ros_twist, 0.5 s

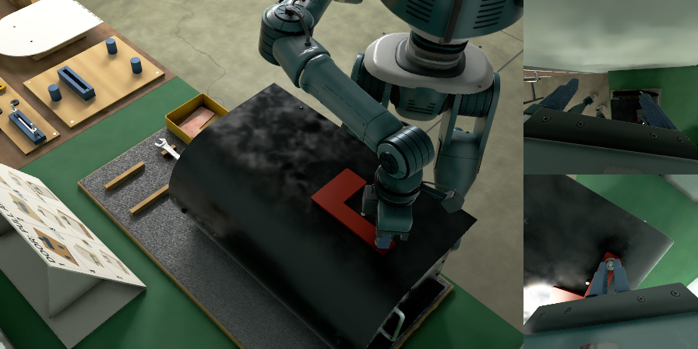R 565 -66 283, 0 1 -100, 99 12 0, 12. L 559 162 600, 13 31 -94, 66 -74 -15, 110. Base. Camera 1154 -136 1106, -63 -15 -77, -23 97 0

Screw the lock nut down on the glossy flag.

right_twist: {linear: {x: -0.001, y: 0.001, z: -0.001}, angular: {x: -0.01, y: 0.01, z: -2.07}}
right_gripper: {position: 0.000}
left_twist: {linear: {x: 0.000, y: 0.000, z: 0.000}, angular: {x: 0.00, y: 0.00, z: 0.00}}
left_gripper: {position: 0.110}
cmd_vel: {linear: {x: 0.000, y: 0.000}, angular: {z: 0.000}}
